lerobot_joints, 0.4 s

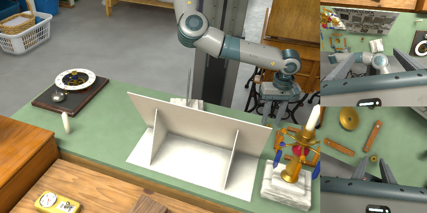R joints 50 -12 -95 71 52 -82 80, 429 211 36, 0 0 -100, 13 -99 0, 40. L joints 101 3 -78 93 -78 102 -87, 513 -97 534, 0 0 -100, 0 -100 0, 128. Torso joints 895. Base. Camera 1381 -69 788, -78 -12 -61, -17 99 1
{"right_j1.pos": 50.2, "right_j2.pos": -12.1, "right_j3.pos": -94.7, "right_j4.pos": 70.7, "right_j5.pos": 51.6, "right_j6.pos": -81.9, "right_j7.pos": 79.8, "right_grip.pos": 31, "left_j1.pos": 100.8, "left_j2.pos": 3.2, "left_j3.pos": -77.6, "left_j4.pos": 93.4, "left_j5.pos": -78.3, "left_j6.pos": 102.2, "left_j7.pos": -87.3, "left_grip.pos": 100, "t1.pos": 894.7, "forward.pos": 0.0, "left.pos": 0.0, "turn_left.pos": 0.0}

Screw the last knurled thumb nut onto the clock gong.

{"right_j1.pos": 48.8, "right_j2.pos": -12.4, "right_j3.pos": -95.3, "right_j4.pos": 67.8, "right_j5.pos": 50.7, "right_j6.pos": -79.7, "right_j7.pos": 78.2, "right_grip.pos": 31, "left_j1.pos": 100.8, "left_j2.pos": 3.2, "left_j3.pos": -77.6, "left_j4.pos": 93.4, "left_j5.pos": -78.3, "left_j6.pos": 102.2, "left_j7.pos": -87.3, "left_grip.pos": 100, "t1.pos": 894.7, "forward.pos": -0.1, "left.pos": 0.0, "turn_left.pos": 0.0}
